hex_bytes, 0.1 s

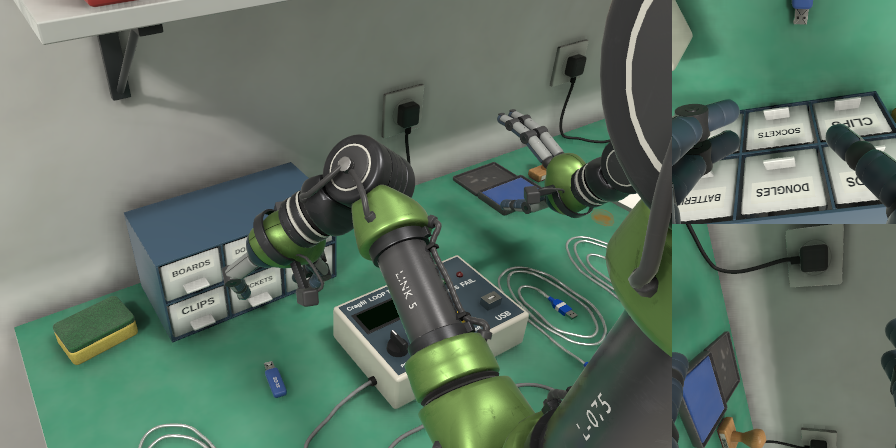R 273 508 860, -51 18 84, -9 -98 15, 126, tips 0 -75 146, 12 74 147, -12 74 147. L -82 542 609, -22 91 34, -94 -11 -33, 57, tips 0 37 145, 12 -37 146, -12 -37 146. Camera 655, 0 59 81, 100 0 0

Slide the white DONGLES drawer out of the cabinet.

8008008008008008000008008008008008008008008008007D37F380E7F67D480E828800800800800800800800800800
